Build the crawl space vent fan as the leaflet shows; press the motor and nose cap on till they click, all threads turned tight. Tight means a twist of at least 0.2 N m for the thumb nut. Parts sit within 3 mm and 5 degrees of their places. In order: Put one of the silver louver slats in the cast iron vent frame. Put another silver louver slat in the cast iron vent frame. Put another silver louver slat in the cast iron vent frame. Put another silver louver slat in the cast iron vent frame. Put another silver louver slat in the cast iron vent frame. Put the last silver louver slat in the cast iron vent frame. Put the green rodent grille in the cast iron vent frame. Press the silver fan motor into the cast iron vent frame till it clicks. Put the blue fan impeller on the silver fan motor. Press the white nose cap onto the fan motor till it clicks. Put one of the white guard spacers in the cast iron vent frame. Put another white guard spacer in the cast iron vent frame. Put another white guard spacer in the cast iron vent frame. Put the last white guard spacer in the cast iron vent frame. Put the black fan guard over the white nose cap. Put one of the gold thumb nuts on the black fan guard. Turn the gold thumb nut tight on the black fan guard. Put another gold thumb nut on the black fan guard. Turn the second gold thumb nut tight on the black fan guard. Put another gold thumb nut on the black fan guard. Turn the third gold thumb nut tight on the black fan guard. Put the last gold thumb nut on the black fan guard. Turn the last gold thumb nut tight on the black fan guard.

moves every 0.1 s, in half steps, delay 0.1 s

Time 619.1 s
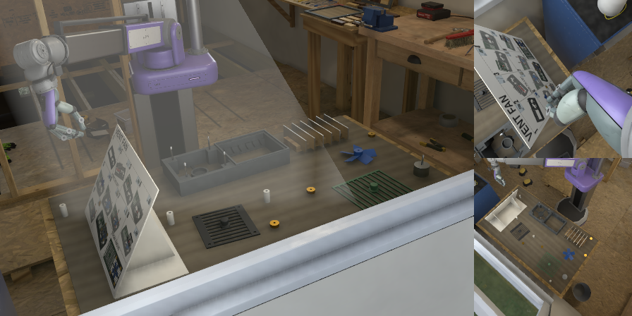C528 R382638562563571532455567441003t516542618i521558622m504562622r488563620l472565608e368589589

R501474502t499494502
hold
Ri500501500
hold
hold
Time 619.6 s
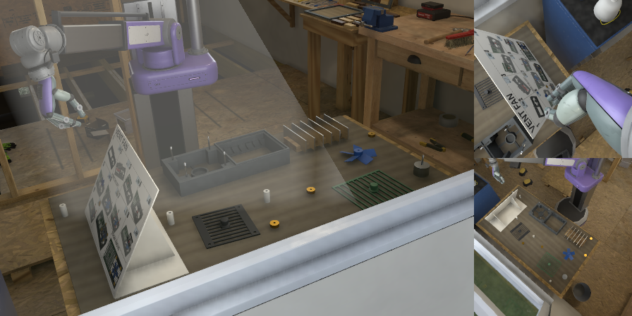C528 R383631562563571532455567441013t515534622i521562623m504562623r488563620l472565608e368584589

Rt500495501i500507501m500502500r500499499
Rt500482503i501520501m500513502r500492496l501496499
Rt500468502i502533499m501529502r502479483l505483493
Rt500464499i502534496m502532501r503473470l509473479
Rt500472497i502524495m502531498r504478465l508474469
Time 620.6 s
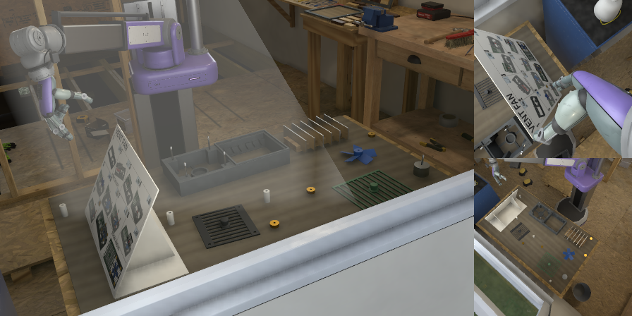C528 R383631562563571532455567441093t516490622i524604619m506605623r491532582l481533575e368584589

Rl501499498 B498518500
Rr500499498l501500498 B496531500
Rr500500498 B494542500
B493551500
Rl501500499 B492557500
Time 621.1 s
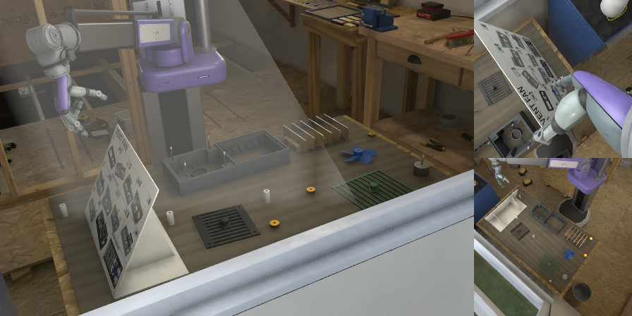C528 R394631567563571532455567441093t515490622i524604619m506605623r491531579l481532572e380584594

B492561500
B492561500
B492559501
R499498503 B493554501
B494546500
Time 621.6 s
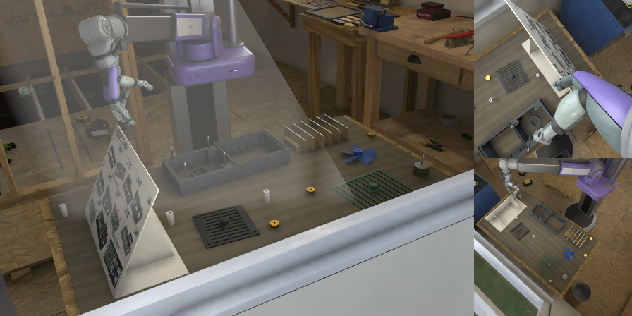C528 R425631580563571532455567441093t515490622i524604619m506605623r491532578l481532571e409584606

B495537500
B496525500
B498512500
hold
hold
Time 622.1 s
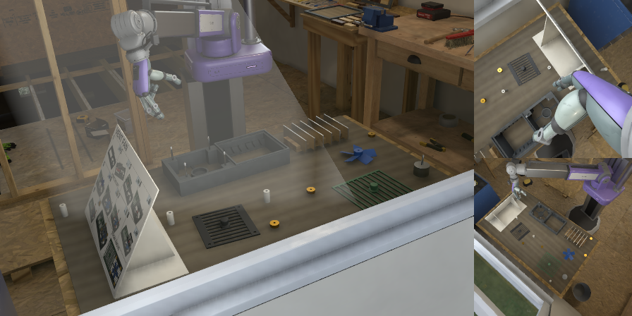C528 R441631587563571532455567441093t515490622i524604619m506605623r491532578l481532571e425584613

hold
hold
hold
hold
R519508517497502504500t500501500i500499500m500499500
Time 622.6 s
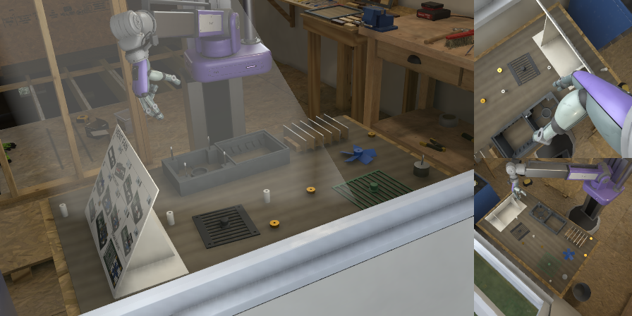C528 R440631587563571532455567441093t515490622i524604619m506605623r491532578l481532571e425584613

R541518534495504509500t500505500i500496501m500496500
R565530553495506513500t500508500i500493502m500492500
R582538565495508518500t500510500i500491503m500490500
R593542573493510521500t500511500m500489500
R592542571492508520500t500511500i500493502m500489500
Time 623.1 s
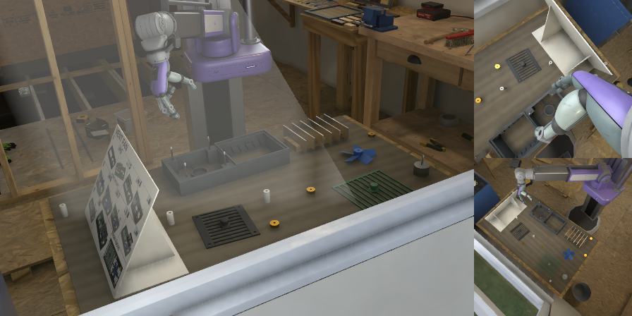C528 R453638596557577527446560441085t515497622i524597621m506598623r491532578l481532571e441589626

R589542570493508519500t500511500i500492501m500489500
R592544571494508520500t500510500i500490501m500489500
R592544571494508520500i500489501m500488500
R592542571493508519500t500506500i500489500m500488500
R592542571493508519500t500505500i500489500m500488500
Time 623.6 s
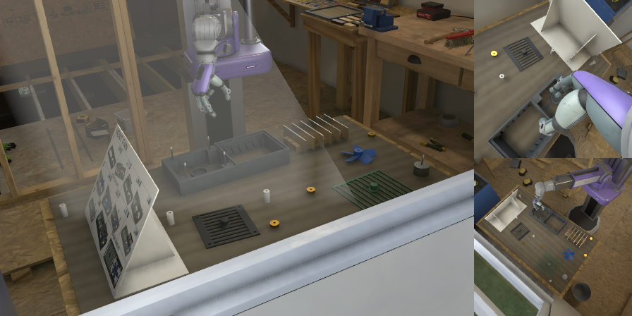C528 R477651615543589517431544442055t515512622i524584623m506581623r491532578l481532571e472599651

R591544569494510520500t500505500m500489500
R591544569496510520500t500506500i500493500m500489500
R591544569495508518500t499507500i500492500m500494500
R591544569496508520500t499507500m500495500
R590544568496508520500t500509500i500493500
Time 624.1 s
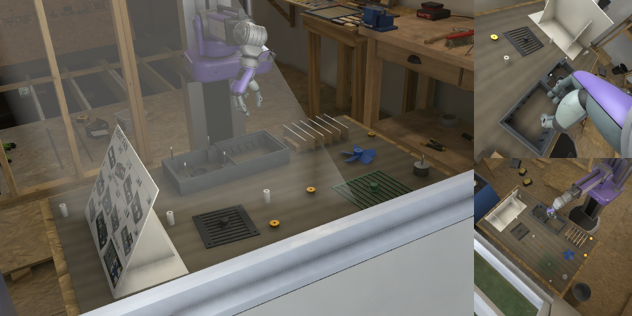C528 R502663634527596508420527447032t515520622i524571623m506564623r491532578l481532571e501611672

R591544569496508520500i500494500
R589546570496508520500t500506500
R591546569498508519500i500499500
R587546565497508517500t500509497i499495499m500496498r500499499l501500499
R569554551498508514500t500503500i500499500m501500500r500499500l501500500
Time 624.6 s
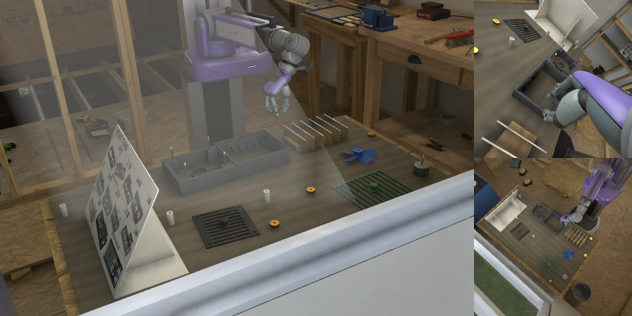C528 R526676653508600502412508452017t515530623i524562623m506562623r491532578l481532571e530624689

R546560536500504509500t500502500m500501500r499500500
R522558518502502504500r500500501
R505552506i500501500m500501500
R498536501
R498520501r500500499
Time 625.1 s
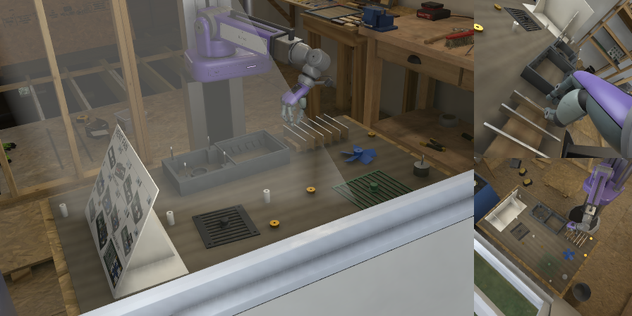C528 R537691661499600500410499456013t515533622i524561623m506562623r491531579l482532571e543638695

R498510501
R497504499
R497500499
hold
hold
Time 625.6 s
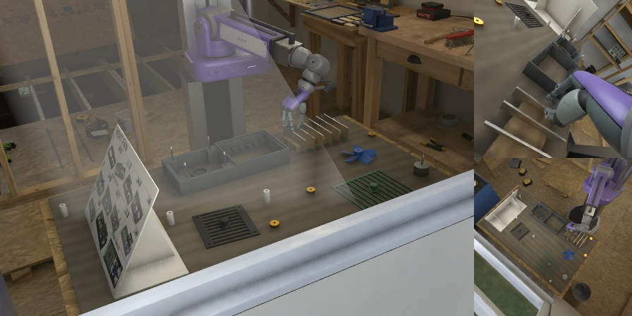C528 R537695661500600500410500456013t515533622i524561623m506562623r491531578l482532571e543641695

hold
hold
R496500500
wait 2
R497498499
hold
R498500501
R498508501
R498518501
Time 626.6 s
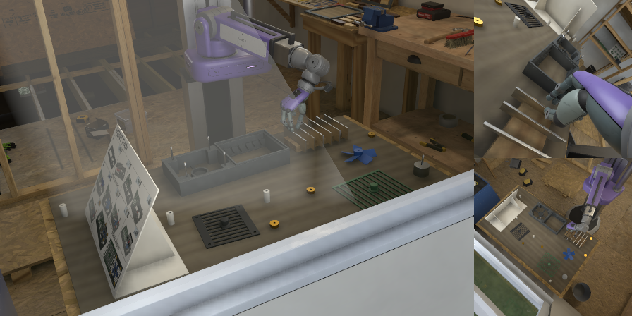C528 R537695661500600500410500456013t515533622i524561623m506562623r491531578l482532571e543641695

R498526501
R498528501
R498522501497500499500
R498514501
R498506501
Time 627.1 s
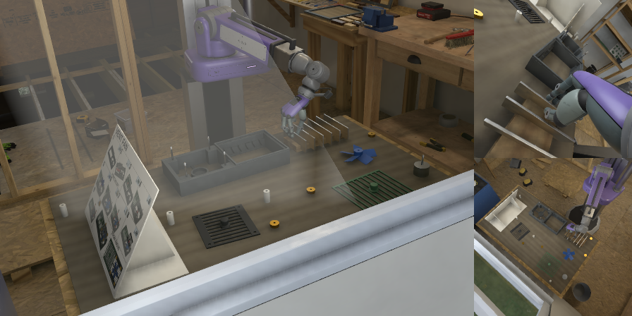C528 R537702661500600500410500456013t515533622i524561623m506562623r491531578l482532571e543646695

hold
hold
Rt500504500i500496499m500497500
Rt500505500i500495499m500495500
Rt500505500i500496499
Rt500505500i500499500m500495500
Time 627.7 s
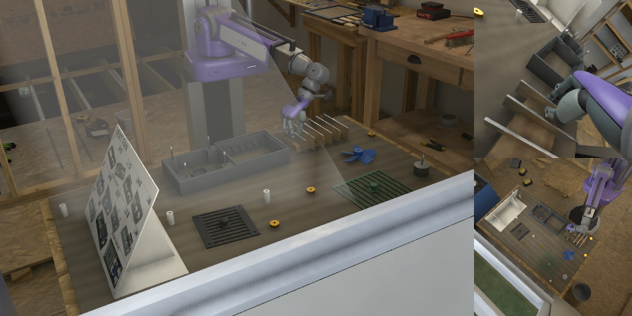C528 R537702661500600499410500456006t515537622i524558622m506559623r491531578l482532571e543647695

Rt500505500i500498499m500495500
Rt500505500i500497499m500495500
Rt500500499m500500499
Rt500505498i500506502m500497499
Rt501514494i499502501m499493497r500499497l501500498
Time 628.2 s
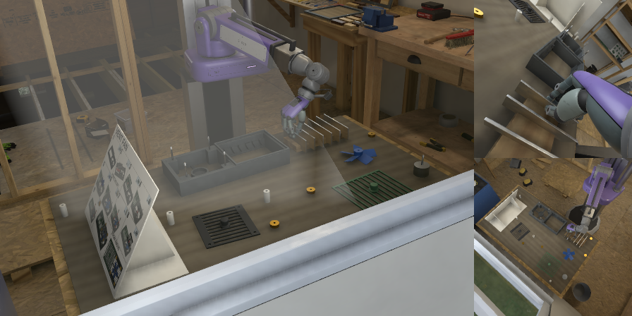C528 R537702661500600499410500456002t515539623i524556621m507556623r491531578l482532571e543647695

Rt503522490i498497499m499489495r500499496l502499496
Rt503523489i498492498m498487493r500499496
Ri499493498m498484492r500499496l502499496
Rr500499496l502499496
Rr500499496l501499496
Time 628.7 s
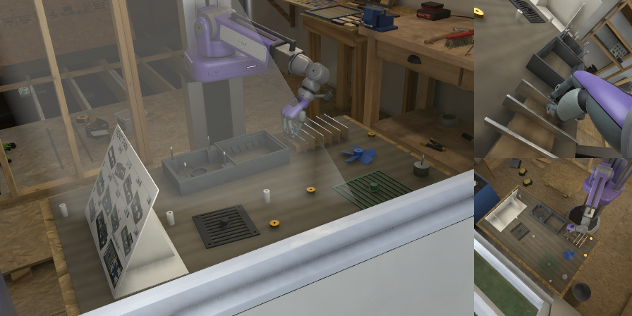C528 R537703661500600499410500456000t515542622i523557622m508556623r492530574l483531566e543647695

Rr500499496l501499496
R498486501r500499496l501500497
R498460501r500499496l501500497
R493432499502500499500r500499496
R487410495503500496500
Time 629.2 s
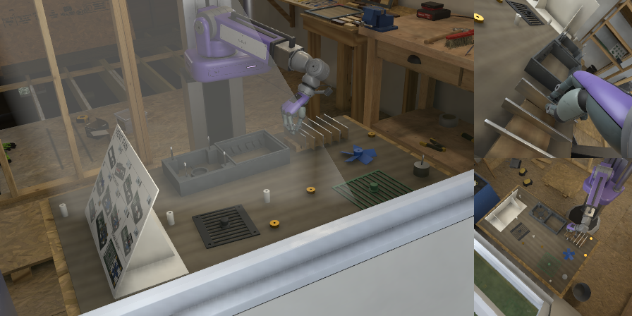C528 R537697661500600499410500456000t516542622i523557622m509555623r492528569l484530560e543644695

R467416483506500490500r500500496l500501499
R436448464513500481500
R409474449517500472500
R393490438520500468500t500521490r500500497l500501499
R394500440520498468500
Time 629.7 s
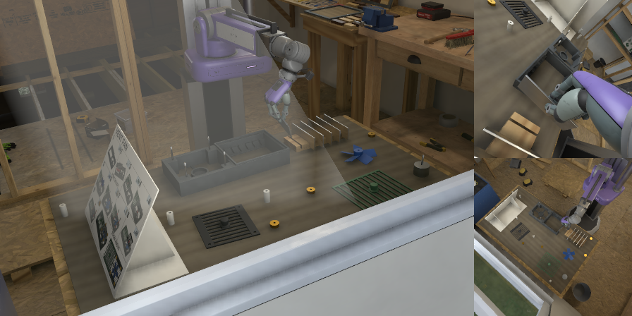C528 R522682653517598511412520457000t517542622i523557622m509554623r492528566l483530558e527627686

R405504446517498472500
R430512460512500479500
R461526479506500488500
R483532493503500496500
R496524500
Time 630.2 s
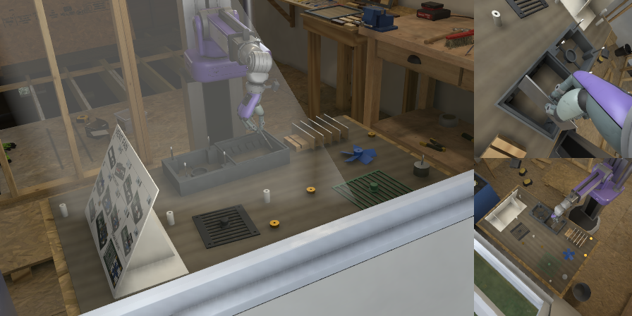C528 R505686642536591523419542460000t517542622i523558622m509554623r492528564l483531557e501627669

R498514501
R499506503
hold
R498500501
hold
Ri499494498m496485491r499501498
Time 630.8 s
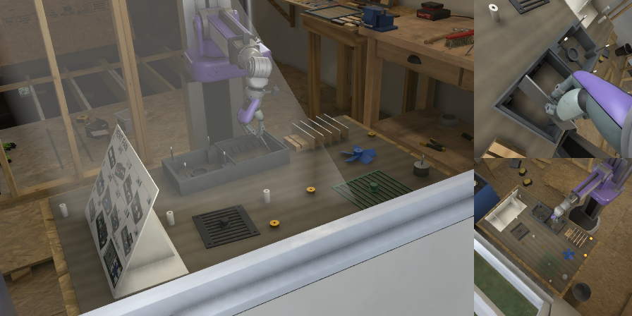C528 R505690642535591523418542460000t517542622i523558622m509554623r492528564l483531557e500631669

hold
hold
Rt500520491i499493498m499486493r500500499
R499498503497496499500
R500498504496490500500t499520491i499492498m500488494
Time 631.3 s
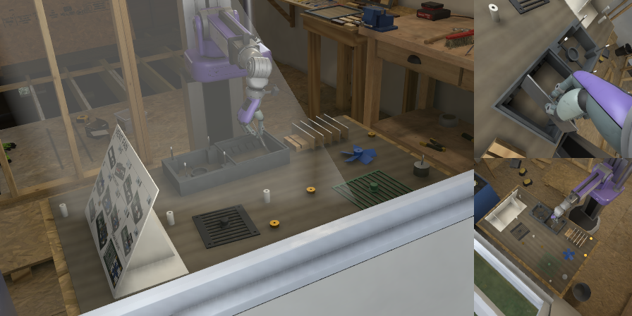C528 R505690642535591523418542460000t517543622i523559622m504553623r492529564l483531556e500631669

R500498504493486499500
R500500504491486500500
R500500504491486500500
R501498506491484500500t498520490
R500500504494488501500
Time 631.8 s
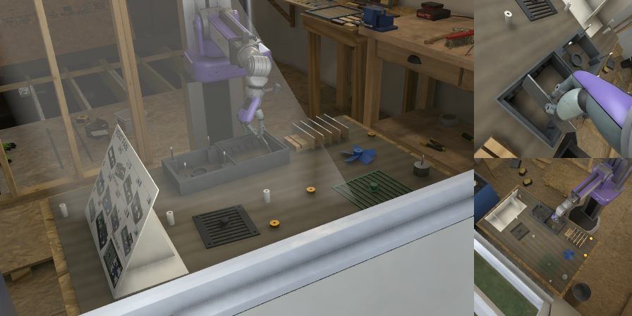C528 R505690643533592521425539447000t517542622i523558622m501552622r492529564l483531556e500631674

R502506504
R504508503t497520490
R504508500
R504506498
R504508498497500499500t496520490i499491497m504488493
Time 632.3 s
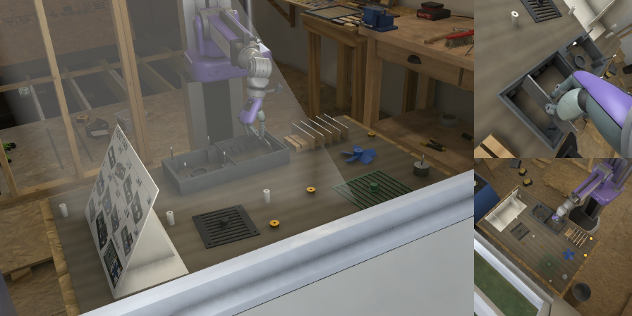C528 R506692643531593521427537443000t516542622i523558622m501552622r492529564l483531556e501633676

R502508504
R501508506496502497500
R501508506494502496500
R501508506494502496500t495519490
R501508506495504498500
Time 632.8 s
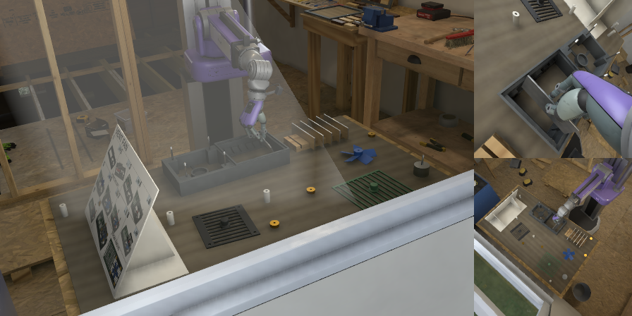C528 R507694644533593517427537443000t516542622i524559622m501552622r492529564l483531556e501635678

R498498501500502500500
R498496501
hold
R498498501
hold
Rt494520490i498490497m503488493
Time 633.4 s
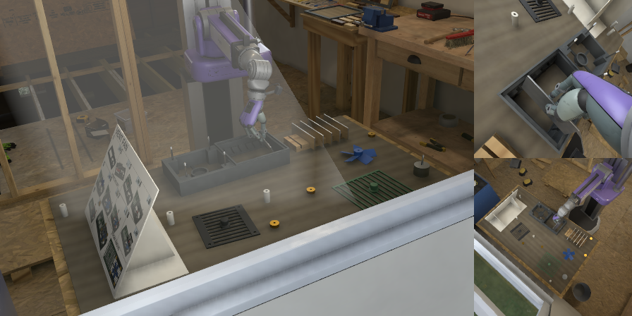C528 R507694644534593516426537443000t515542622i524558622m502552622r492529564l483531556e500635679

R496496502497500499500
R495492503m502489494
R494488501m498493497
R492484497
R492482497m500489495
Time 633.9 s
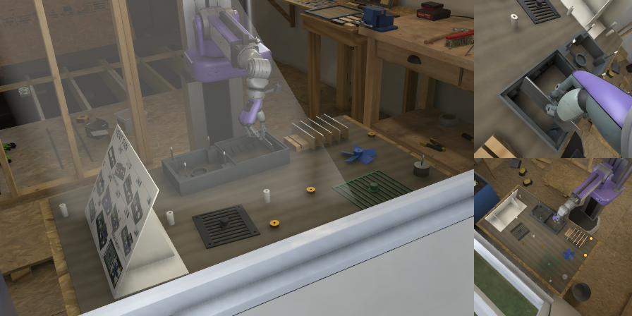C528 R506693644534593515426536443000t513541622i523557622m505554623r492529564l483531556e500634679

R492482497
R493486499t500519491i499494498m499485493
R495490498
R496494500t503519492m499484492
hold
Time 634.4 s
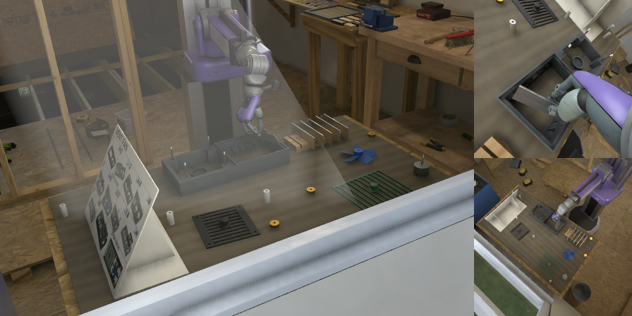C528 R505689643534593515426536443000t509542621i523555621m505556624r492529564l483531556e498631679

R498498501t504519491m500484491
Rt504519491m498485492
hold
Rt506519491m501483491
Rm497486493
